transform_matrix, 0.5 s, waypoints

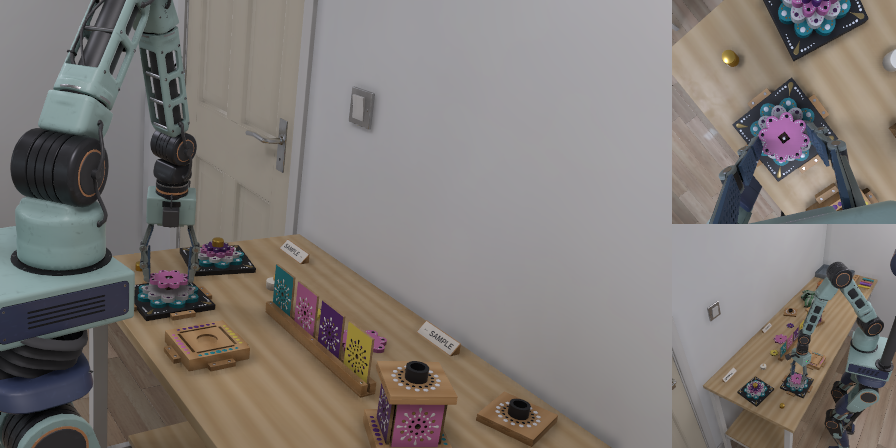R 349 202 68, 6 9 -99, 84 -54 0, 76. Base. Camera -448 -1085 723, 66 67 -33, 73 -67 10
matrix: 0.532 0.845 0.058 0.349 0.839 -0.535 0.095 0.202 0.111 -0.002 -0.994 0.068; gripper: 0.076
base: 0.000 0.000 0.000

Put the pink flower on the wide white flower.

matrix: 0.532 0.845 0.058 0.349 0.839 -0.535 0.095 0.202 0.111 -0.002 -0.994 0.055; gripper: 0.061
